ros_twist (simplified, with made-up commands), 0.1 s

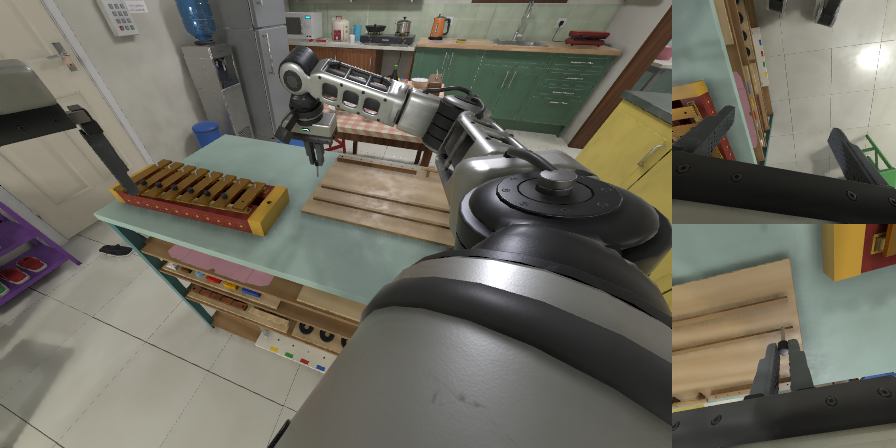R 470 -447 138, 10 -24 -97, 93 37 1, 12. L 428 -21 275, 0 0 -100, 0 100 0, 110. Base. Head -51 44. Camera 92 -63 430, 45 -55 -70, -77 -63 0

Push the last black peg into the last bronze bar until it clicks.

right_twist: {linear: {x: 0.102, y: 0.223, z: 0.015}, angular: {x: 0.00, y: 0.00, z: 0.00}}
right_gripper: {position: 0.000}
left_twist: {linear: {x: 0.000, y: 0.000, z: 0.000}, angular: {x: 0.00, y: 0.00, z: 0.00}}
left_gripper: {position: 0.110}
cmd_vel: {linear: {x: 0.000, y: 0.000}, angular: {z: 0.00}}
head: {pan: 0.00, tilt: 0.00}
